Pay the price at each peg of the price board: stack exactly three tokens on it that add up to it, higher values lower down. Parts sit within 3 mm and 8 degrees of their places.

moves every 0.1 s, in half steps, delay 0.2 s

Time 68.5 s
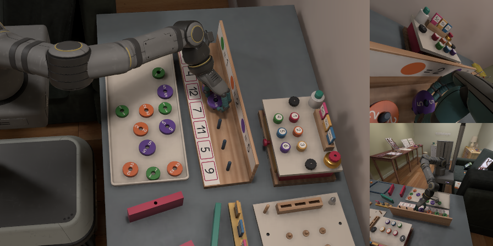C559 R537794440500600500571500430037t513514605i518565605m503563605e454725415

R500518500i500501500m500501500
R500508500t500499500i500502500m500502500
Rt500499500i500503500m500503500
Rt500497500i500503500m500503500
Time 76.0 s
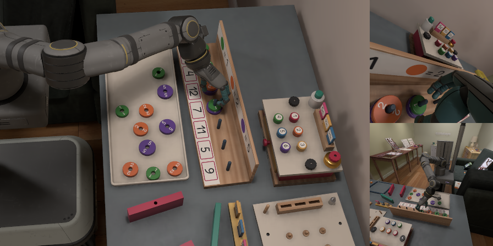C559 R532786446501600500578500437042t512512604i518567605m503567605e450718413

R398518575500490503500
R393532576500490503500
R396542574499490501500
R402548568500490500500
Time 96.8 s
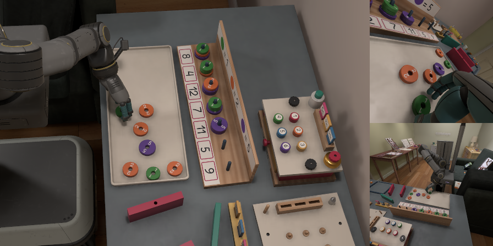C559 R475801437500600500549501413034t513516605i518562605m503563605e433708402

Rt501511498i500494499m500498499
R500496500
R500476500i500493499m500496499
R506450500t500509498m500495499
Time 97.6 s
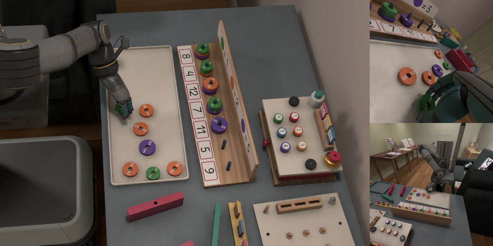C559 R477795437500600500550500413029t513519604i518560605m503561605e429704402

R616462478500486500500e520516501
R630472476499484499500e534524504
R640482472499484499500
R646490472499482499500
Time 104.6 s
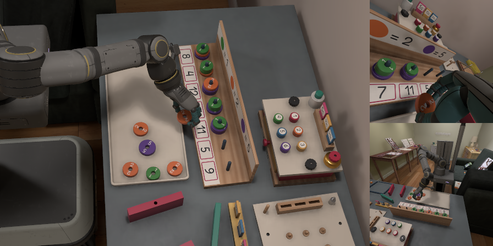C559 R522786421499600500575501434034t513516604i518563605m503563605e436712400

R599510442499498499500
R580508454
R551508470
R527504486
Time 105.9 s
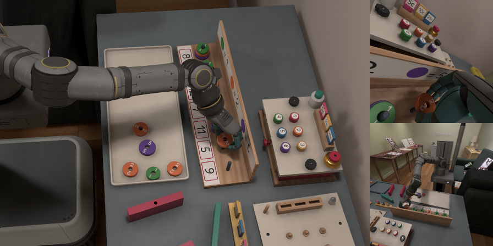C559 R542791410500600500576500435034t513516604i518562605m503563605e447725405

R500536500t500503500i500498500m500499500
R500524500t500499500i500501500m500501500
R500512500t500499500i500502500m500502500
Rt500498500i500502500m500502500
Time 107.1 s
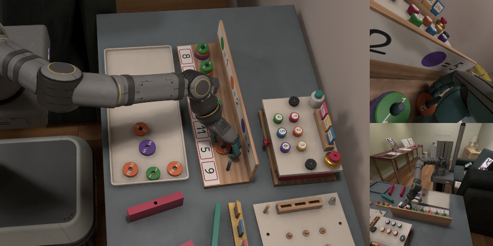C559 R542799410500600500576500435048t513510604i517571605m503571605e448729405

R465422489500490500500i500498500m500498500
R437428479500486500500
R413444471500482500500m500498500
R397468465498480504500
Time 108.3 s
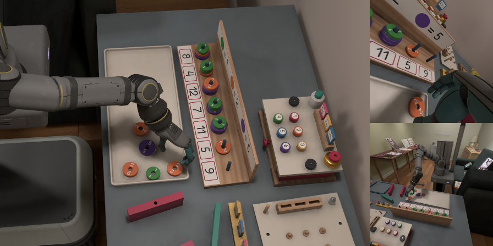C559 R506794398487598485590505456047t513510604i518569605m503569605e421711391

hold
hold
hold
R501510501
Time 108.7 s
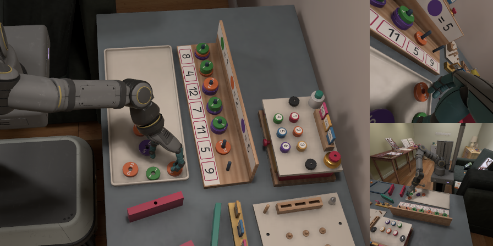C559 R503796397484597481590506457047t513510604i517569605m503569605e421711391

R503518503
R503524503
R500520503
R494514505
R490506509
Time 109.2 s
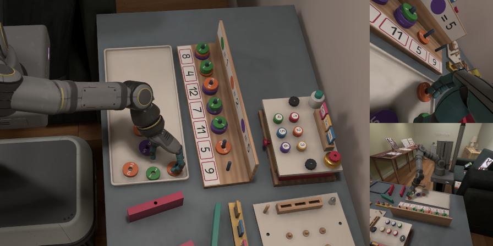C559 R504799398484597481590507457047t513510604i517569605m503569605e422713391

R484502515
R482498516
R488490511510498493500
R499480501519498485500
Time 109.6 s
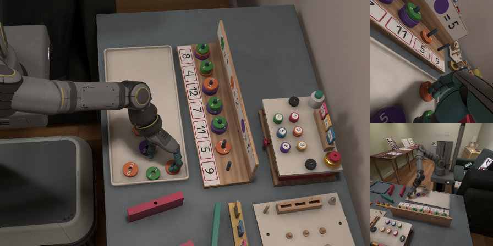C559 R501800400484597481590506457047t513510604i517569605m503569605e422712391

R525482488529500476500
R542488481532500473500
R542496481526500478500
hold
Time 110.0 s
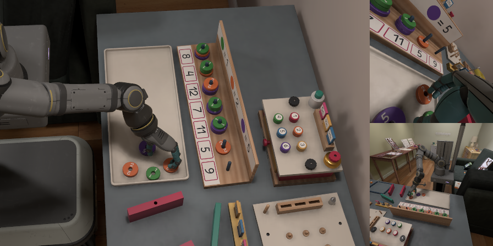C559 R504798399494600493591502458046t513510604i517569605m503569605e416713388

hold
R503500500
hold
hold
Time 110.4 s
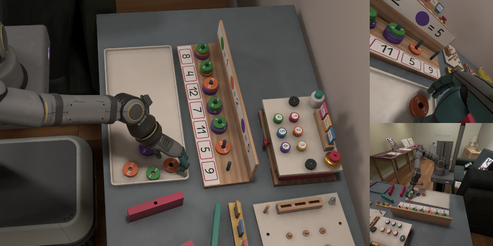C559 R507797398500600500591500459046t513510604i517569605m503569605e415716387

hold
R504506499500508500500
R506514497500514500500
R506522497500514500500
R503526497t500503500i500497500m500497500
R501522499500504500500t500508500i500492500m500492500
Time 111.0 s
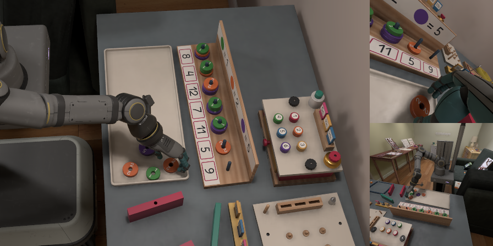C559 R508799398500600500589500454046t513510604i517569605m503569605e416717387

R500518500t500502500i500496500m500497500
Rt500505500i500497500m500499500
R500506500t501509499i500495499m500498500
Rt501512498i500493499m500497499
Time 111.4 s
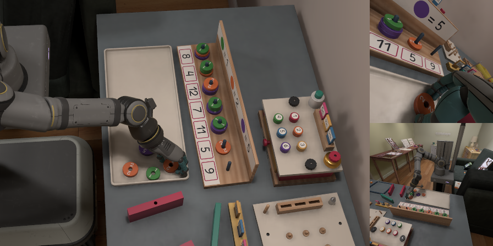C559 R508802397500600500588500452037t513515604i517564605m503564605e417719386

R500498500
R501476501500502500500t500510498i500491498m500496499
R507450502500506500500
R525428510500510500500i500491499
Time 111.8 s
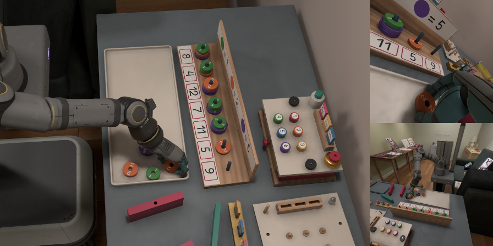C559 R508801397500600500588500452033t513517604i518563605m503563605e417718387

R550424519499514501500
R582434530499518501500
R607448540500520500500
R624468546500520500500
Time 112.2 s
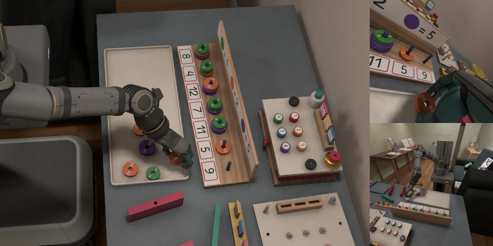C559 R514791399500600500584500446033t512517604i518563605m503562605e421714390

R628482548500518500500
R617498545500516500500
R593504536500512500500
R560506524
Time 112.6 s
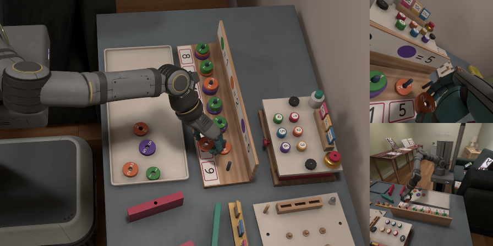C559 R534786407499600500578501438033t512517604i518563605m503562605e439719399

hold
hold
R503500500499500499500t502510498m501498500
hold
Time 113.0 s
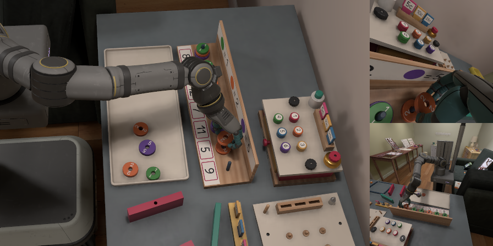C559 R542787410499600500576501435033t512517604i518563605m503562605e446723404

hold
R500512500
R500524500
R500536500
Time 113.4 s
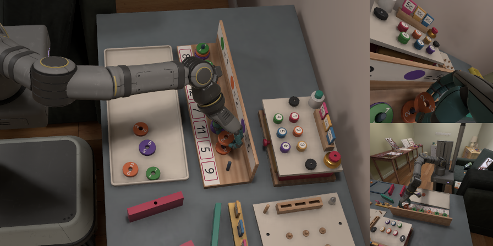C559 R542787410500600500576500435033t513517604i518563606m504562605e446724405

R500538500
R500538500
R500536500t501508499i499494499
R500526500t500503500i500498500m500499500
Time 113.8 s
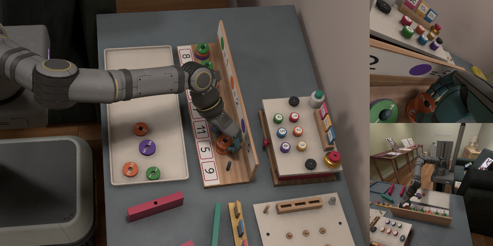C559 R542793410500600500576500435033t513516604i518563606m504562605e447726404

R500518500t500499500i500501500m500501500
Rt500499500i500501500m500502500
Rt500498500i500502500m500502500
Rt500498500i500502500m500503500
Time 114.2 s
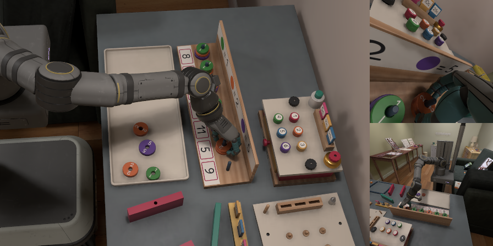C559 R542797410500600500576500435036t513515604i518564606m504563605e447728404

Rt500495500i500505500m500505500
Rt500496500
hold
hold
R500474500
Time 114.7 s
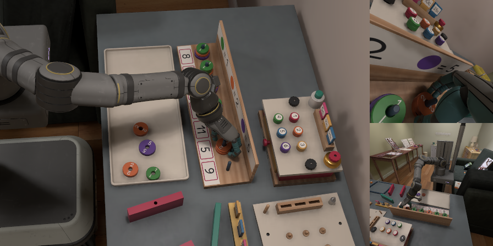C559 R542797410500600500576500435046t513510604i518569606m504569605e447728404

R496448498500498500500t500501500i500498500m500498500
R480430494500494500500t500505500m500499500
R460428486500490500500t500501500m500499500
R433442477500486500500
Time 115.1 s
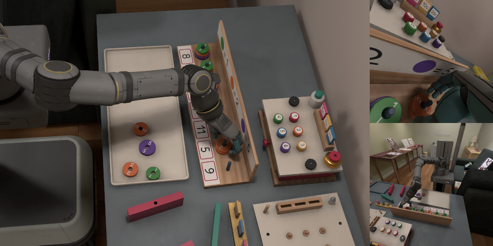C559 R541791409500600500577500436044t513511604i518568606m504568605e446725404

R412458469500484500500
R390482466501482501500
R374502461500480503500
R367522459494480508500
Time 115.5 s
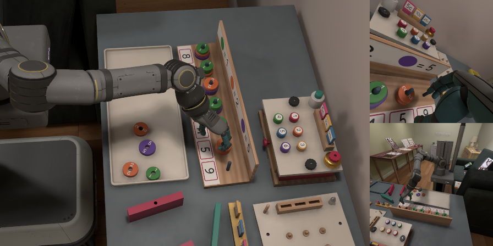C559 R529783405500600500582499443043t513512604i518567606m504568605e433717396

R364534459488480514500
R369548461482482519500
R374554464479484522500
R392554469479486522500
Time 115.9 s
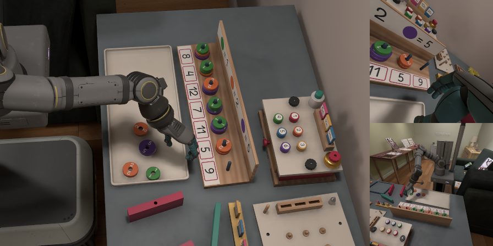C559 R507788399495600494588501452043t513511604i518567606m504568605e416711390

R416544477479490522500
R448530485485494516500
R475514493
hold
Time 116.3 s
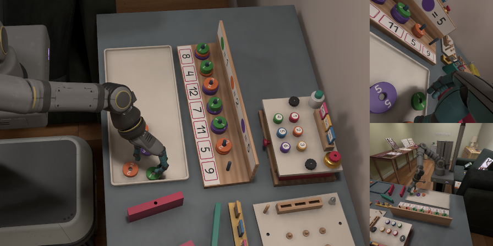C559 R492795394485597482590506457043t513511604i518567606m504568605e410707390

hold
R500500500
hold
R500506500
R501516501
R501524501
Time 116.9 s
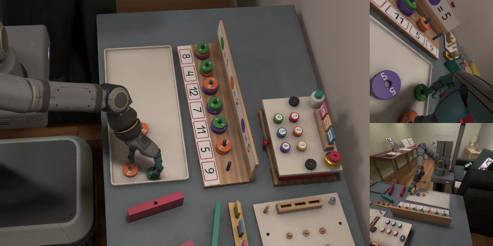C559 R490796393483597481590507458043t513511604i518567606m504568605e410707390

R501524501
R500518506
R500508511
R498502521
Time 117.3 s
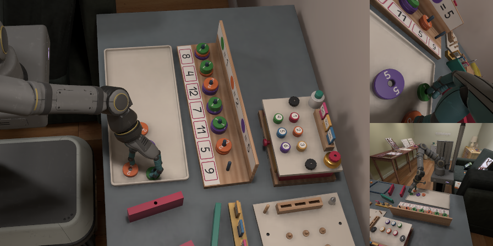C559 R490800394483597481590507457043t513511604i518567606m504568605e411709389

R499502528
R499496525504500496500
R502486517515498489500
R514480501525500480500
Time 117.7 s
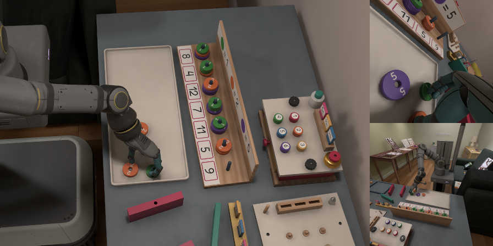C559 R490800397484597481590507457043t513511604i518567606m504567605e412709390

R533484486532500473500
R542492481531500474500
hold
hold
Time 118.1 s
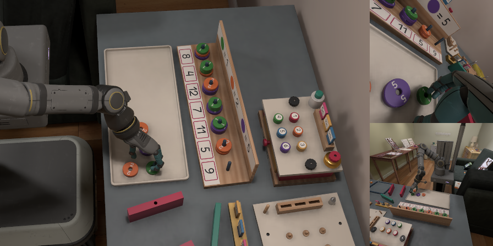C559 R493798397494600494591503458043t513511604i518567606m504568605e406711387

R506500497503500497500
hold
hold
R501506499500492500500
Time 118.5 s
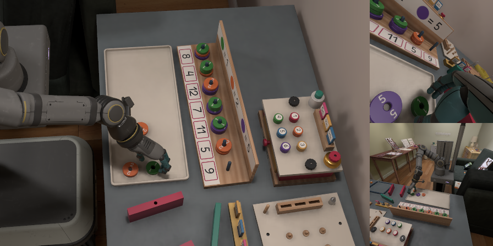C559 R496798396500600500591500458043t513511604i518567606m504568605e405713386

R504512496500486500500
R504520496500486500500
R503524497t500503500i500497500m500497500
R501522499t500508500i500491500m500492500
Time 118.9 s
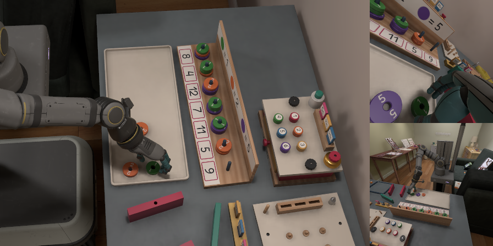C559 R496799396500600500593500462043t513511604i518567606m504568605e405714386

R500518500t500512500i500488500m500488500
Rt500504500i500497500m500499500
Rt501507499i499496499m500500499
Rt501511498i499494498m500500499
